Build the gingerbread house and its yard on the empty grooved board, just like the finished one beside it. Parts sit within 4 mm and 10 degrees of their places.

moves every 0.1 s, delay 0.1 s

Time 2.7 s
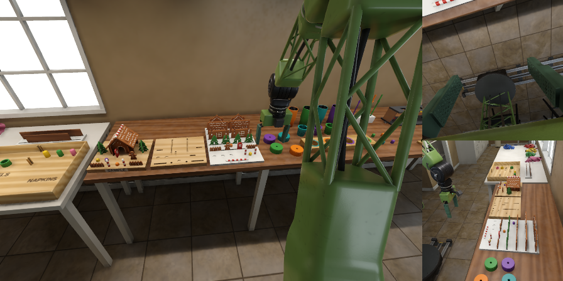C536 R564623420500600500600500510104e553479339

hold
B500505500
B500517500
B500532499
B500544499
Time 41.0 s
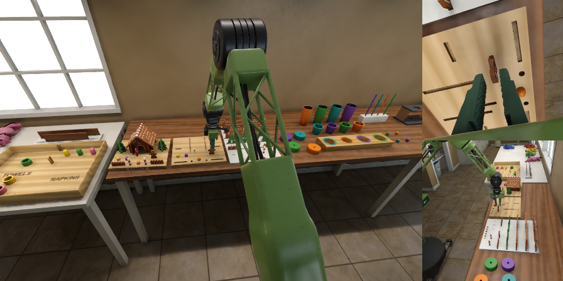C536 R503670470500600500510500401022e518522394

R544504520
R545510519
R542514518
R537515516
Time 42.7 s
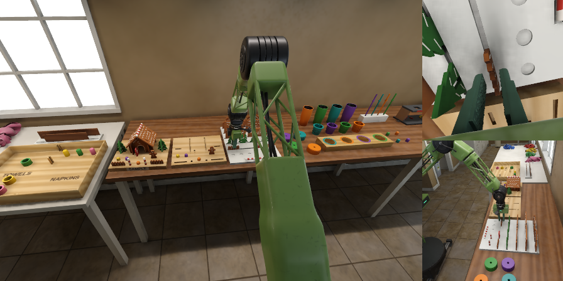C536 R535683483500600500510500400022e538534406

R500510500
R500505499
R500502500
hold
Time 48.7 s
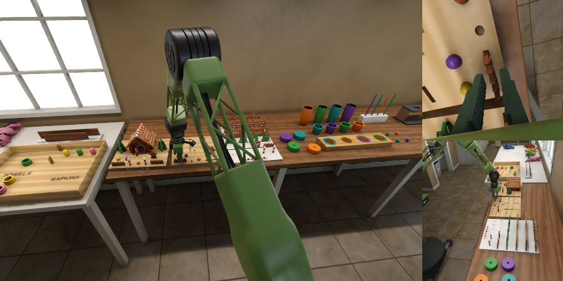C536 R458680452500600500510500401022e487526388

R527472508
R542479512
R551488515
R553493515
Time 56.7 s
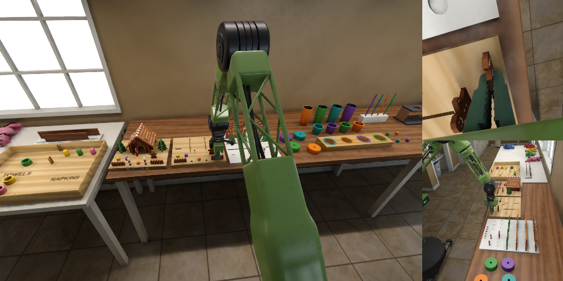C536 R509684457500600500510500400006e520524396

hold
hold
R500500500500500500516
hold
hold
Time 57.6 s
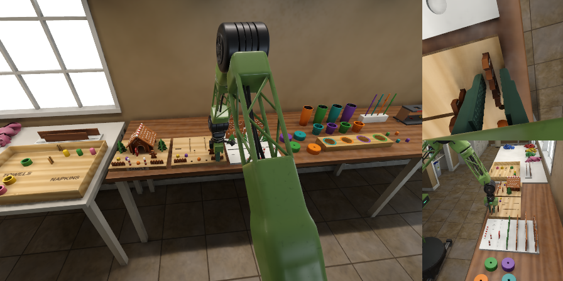C536 R509685457500600500510500400022e520524396

hold
hold
R500493500
R501485500
R505477501
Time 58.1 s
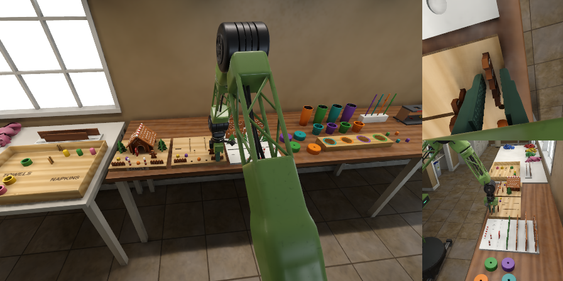C536 R509684457500600500510500400022e520524395

R511475503
R525479506
R538486509
R547492512
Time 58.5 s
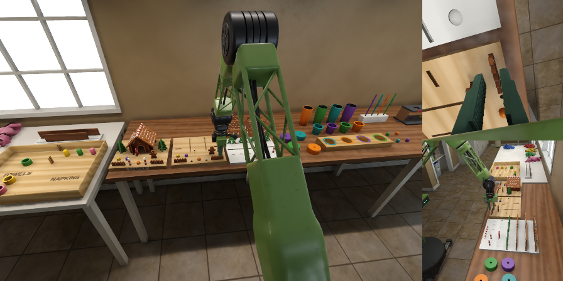C536 R515674459500600500510500401022e525518391

R549494513
R550497513
R550499512
R550499512
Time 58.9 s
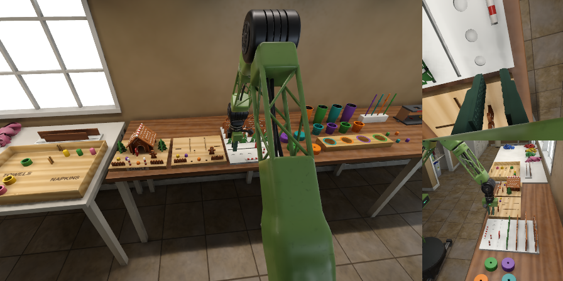C536 R535672463500600500510500400022e538518392

R550499513
R549500512
R548500512
R543501511
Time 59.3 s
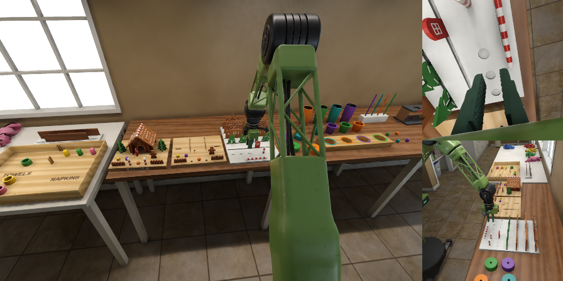C536 R557671469500600500510500401022e552520394

R538502510
R531502507
R525503506
R518504504
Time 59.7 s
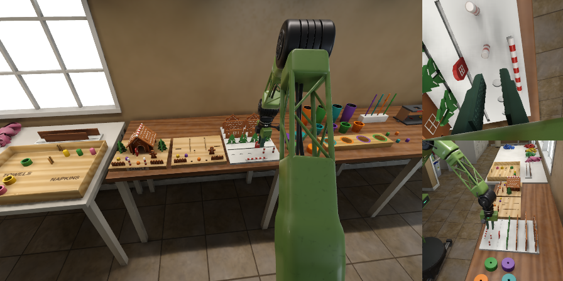C536 R573672473500600500510500400022e562523396

R512505503
hold
hold
hold
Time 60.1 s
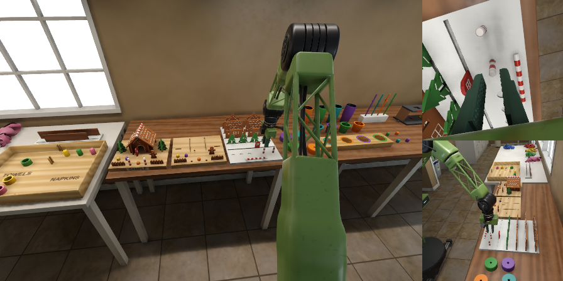C536 R579673474500600500510500401022e566525397

R500507500
R500515500
R500521501
R500522500
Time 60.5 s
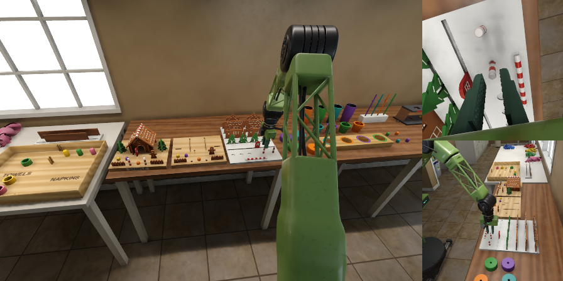C536 R579676474500600500510500400022e566527398

R500520500
R500514500
R500506499
hold
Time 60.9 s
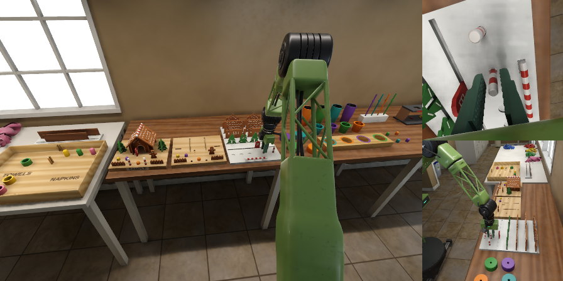C536 R579684474500600500510500400022e567532402

R500500500
R500500500500500500484
hold
R500500500
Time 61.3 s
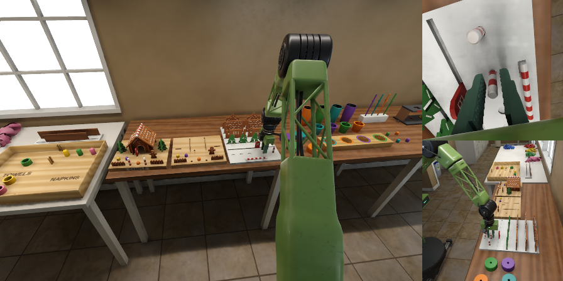C536 R579685474500600500510500400020e567532402

hold
hold
hold
R500493500
R498486500
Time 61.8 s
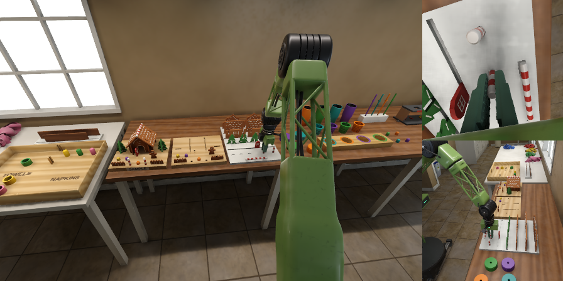C536 R579685474500600500510500400010e567532402

R489482497
R476483495
R463485493
R454488491
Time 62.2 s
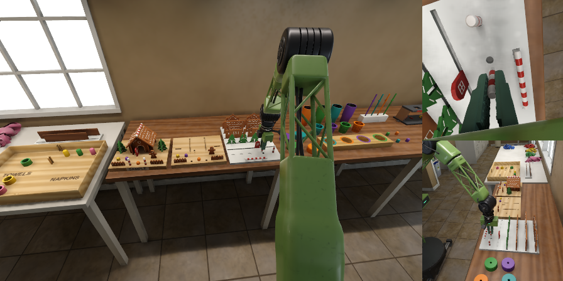C536 R574678473500600500510500400010e563527399

R450490490
R448491489
R448492490
R447492490
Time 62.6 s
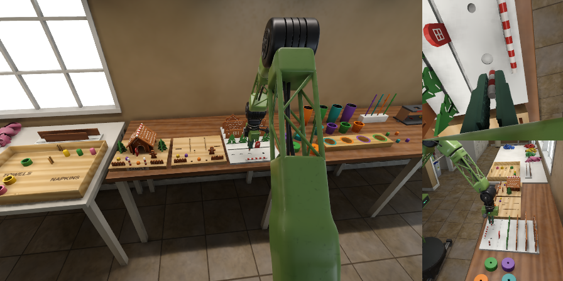C536 R553674469501600500510500400010e550521395

R447492490
R447493489
R448493489
R448492489
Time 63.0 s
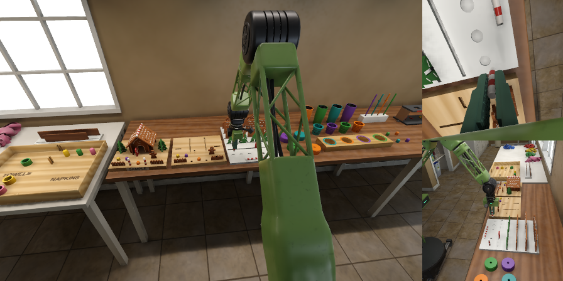C536 R530670464501600500510500400010e535517392

R448492490
R447492490
R447493490
R448496489
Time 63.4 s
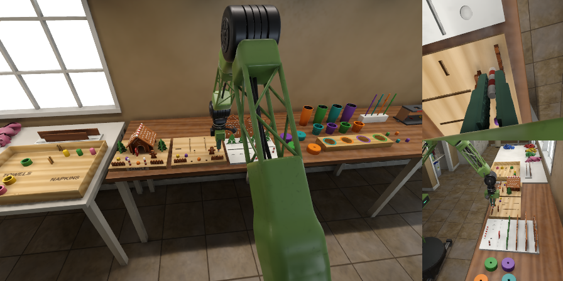C536 R508667460501600500510500400010e521515388

R448499489
R450502490
R455509492
R463516493
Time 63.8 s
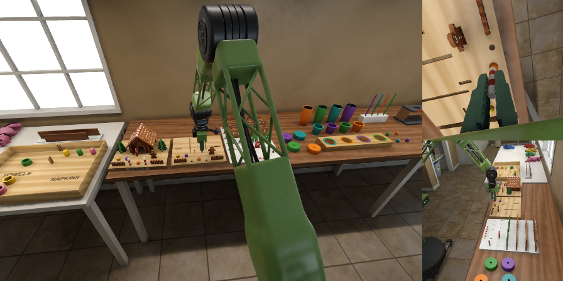C536 R485666456501600500510500400010e507515384

R475521495
R485521497
R493519498
R498515499
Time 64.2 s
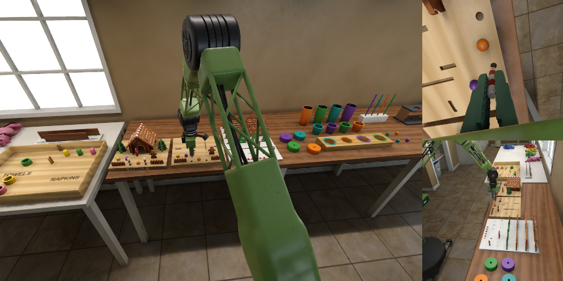C536 R473674454500600500510500401010e498520387

R501507500
hold
R500500500
hold
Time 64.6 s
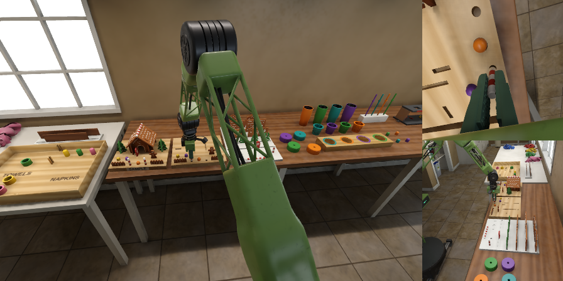C536 R473678453500600500510500400010e497523388

hold
R500501500
R500502500
R500504500
R500505500
R500506500
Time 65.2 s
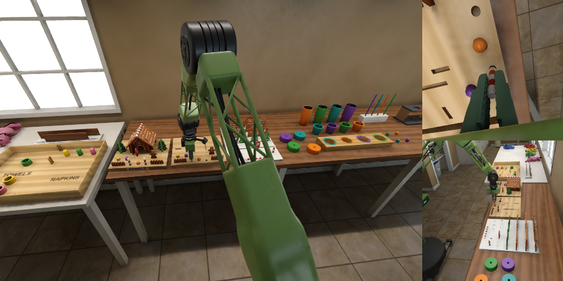C536 R473679453500600500510500400010e497523389

R500506500
R500506500
R500505500
R500505500
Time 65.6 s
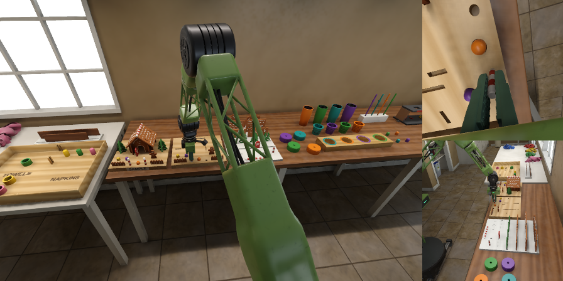C536 R473682453500600500510500400010e497525390

hold
hold
hold
R500500500500500500514
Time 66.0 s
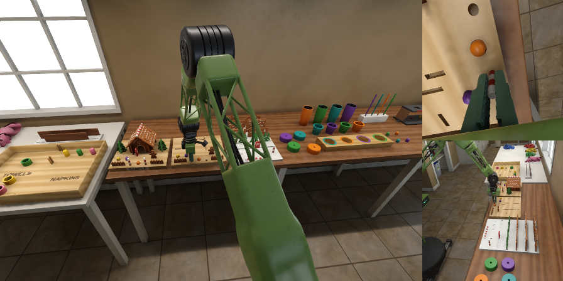C536 R473683453500600500510500400010e496526391

hold
hold
hold
hold
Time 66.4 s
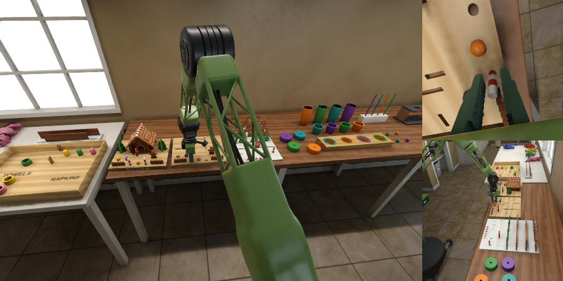C536 R473683453500600500510500400024e496526391

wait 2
R500493500
R500484500
R503475500
R509473501
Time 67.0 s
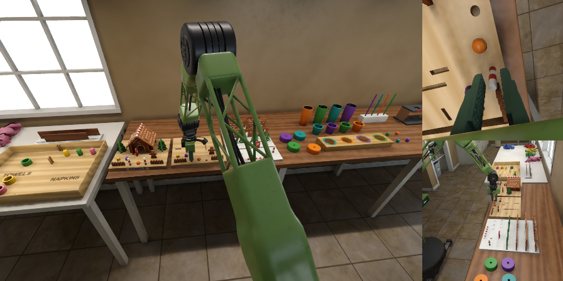C536 R473678453500600500510500401024e497523389

R526479505
R542488508
R551497510
R552498510
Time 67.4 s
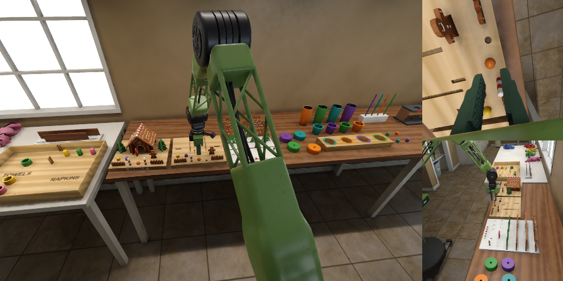C536 R486671456500600500510500400024e505517386

R553499511
R554500511
R554500510
R553500510
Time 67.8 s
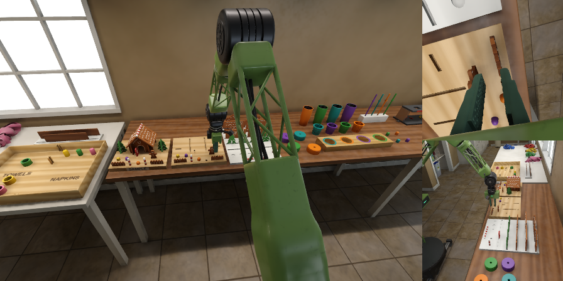C536 R509670460500600500510500401024e520517389

R553500510
R553501510
R553500510
R553500510
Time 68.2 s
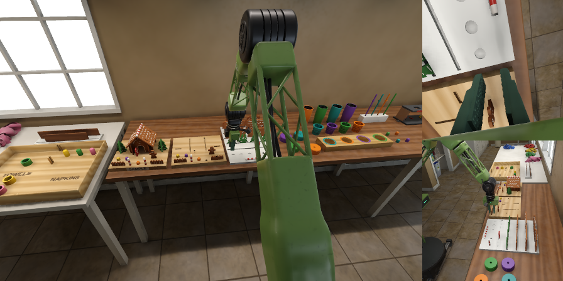C536 R532671464500600500510500401024e535517392

R553500510
R553500510
R553501510
R553501510
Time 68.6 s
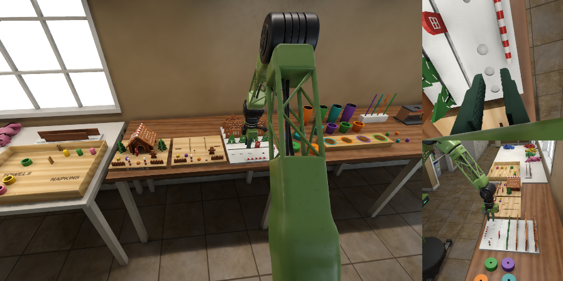C536 R555670468500600500510500401024e549519393

R553501510
R552501510
R547502509
R542502508
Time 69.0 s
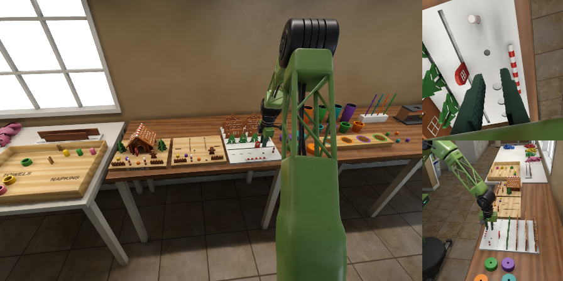C536 R578671472500600500510500401024e563522395

R534503507
R528503506
R520504504
R513504502
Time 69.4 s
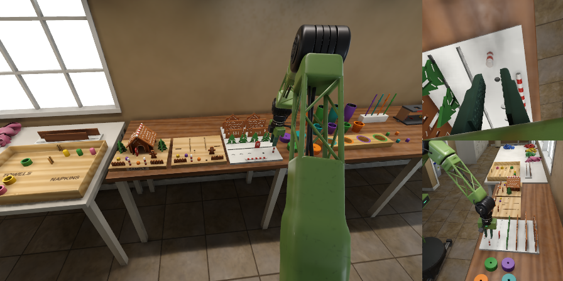C536 R592672475500600500510500401024e573526396

R506504501
hold
hold
hold
R500507500
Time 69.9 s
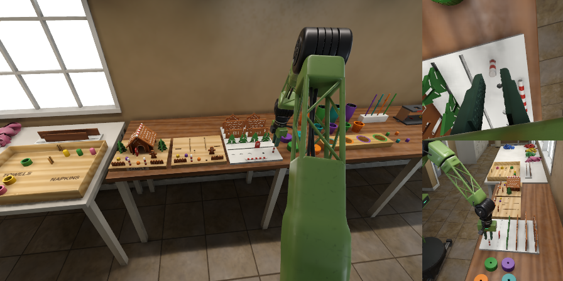C536 R594673475500600500510500401024e575527397

R500515500
R500521500
R500522500
R500519500
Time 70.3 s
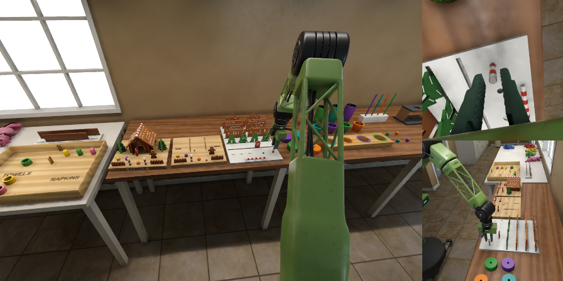C536 R594679475500600500510500400024e576531399

R500514500
R500506500
hold
R500500500500500500483
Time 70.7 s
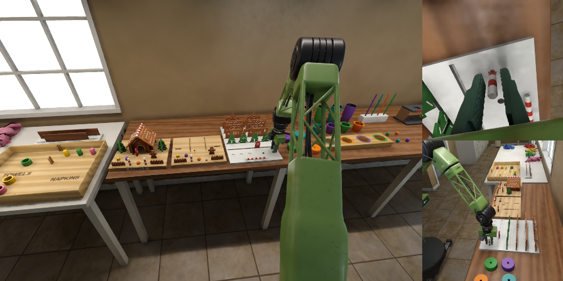C536 R594685475500600500510500400024e576534402

hold
hold
hold
hold
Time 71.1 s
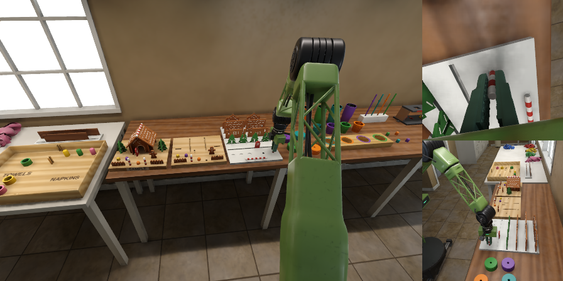C536 R594685475500600500510500401010e576534402

hold
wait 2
R500492500
R498484500
R487481497
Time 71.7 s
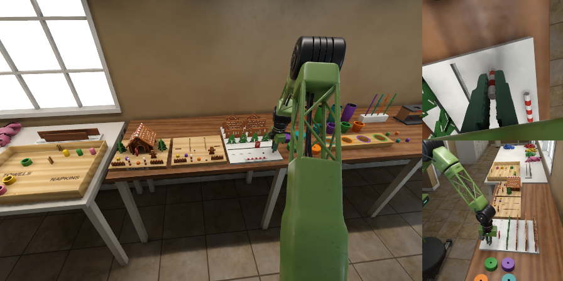C536 R594683475500600500510500400010e576533401

R473484494
R459486492
R451487490
R447490489
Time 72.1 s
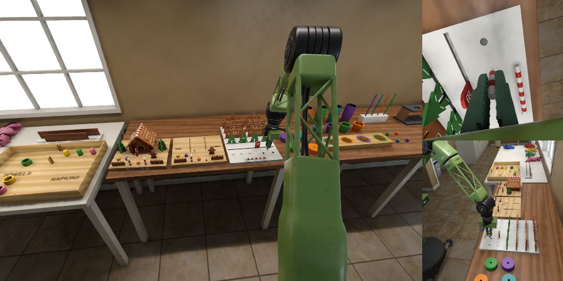C536 R581676473500600500510500400010e569527398

R446491489
R446491489
R446492489
R445491488
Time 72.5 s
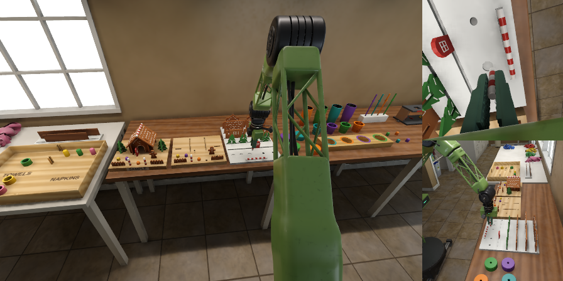C536 R558672468501600500510500401010e554521395

R445492488
R446492489
R446491489
R445492489
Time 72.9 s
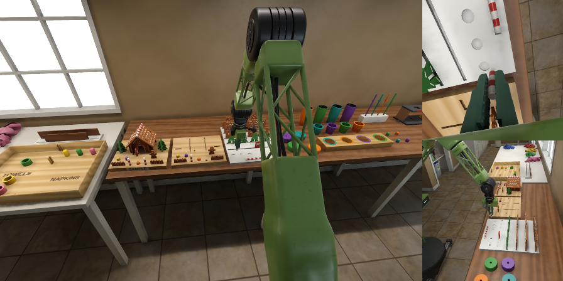C536 R534668463501600500510500400010e539516391

R445494489
R446497488
R447500488
R452507490
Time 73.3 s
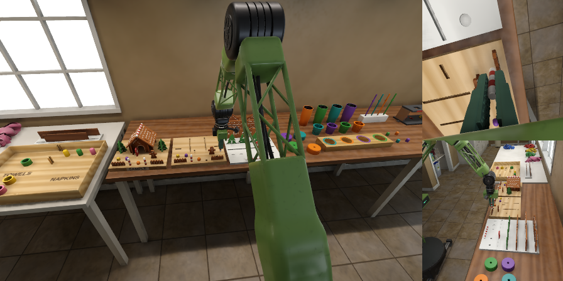C536 R510666459501600500510500400010e524513387

R459514492
R472520494
R483523497
R492520499
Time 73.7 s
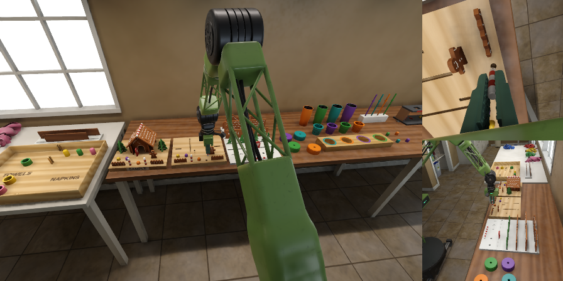C536 R495673456501600500510500400010e513517388

R497514500
R500508500
hold
hold
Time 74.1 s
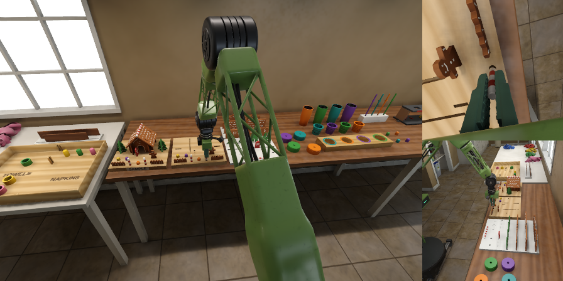C536 R494678455500600500510500400010e511521391

hold
R500500500
R500501500
R500502500
R500504500
R500505500
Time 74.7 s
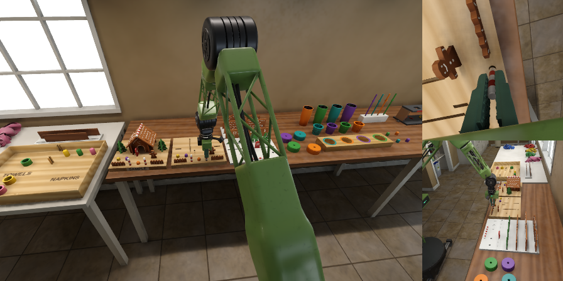C536 R494679455500600500510500400010e511521391

R500505501
R500505500
R500506500
R500506500
